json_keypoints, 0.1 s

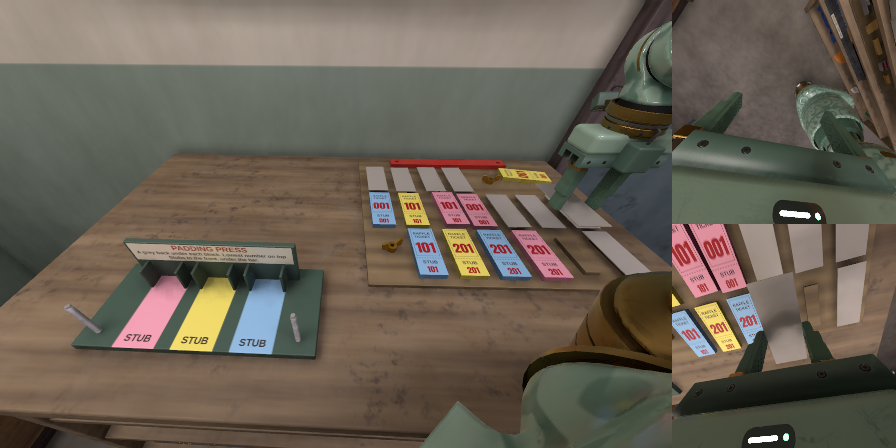R 234 -576 132, -2 -1 -100, -62 -78 2, 49. L 320 404 58, 0 0 -100, 0 -100 0, 110. Base. Head -37 41. Camera 200 -50 384, 60 -45 -66, -60 -80 0
{"right": {"points": [236.5, -574.6, 251.6, 255.9, -548.8, 131.0, 212.6, -602.8, 132.3]}, "left": {"points": [320.1, 403.7, 178.1, 319.7, 338.5, 58.2, 319.7, 468.5, 58.0]}, "base": [0.0, 0.0, 0.000], "head": [-0.643, 0.724]}

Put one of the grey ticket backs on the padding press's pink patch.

{"right": {"points": [278.9, -542.2, 254.5, 298.7, -517.7, 134.2, 257.9, -568.7, 134.8]}, "left": {"points": [320.3, 403.7, 178.2, 319.9, 338.5, 58.4, 319.9, 468.5, 58.1]}, "base": [0.0, -0.1, 0.000]}
